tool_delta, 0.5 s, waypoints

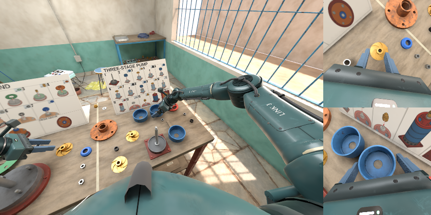R -34 508 515, -60 77 20, 32 1 95, 106. L -517 463 242, 32 82 47, 83 1 -56, 42. Base. Camera 532, 0 68 73, 100 0 0

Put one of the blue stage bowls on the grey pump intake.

R500500499500500500476 L500500500500501501500 B500500500
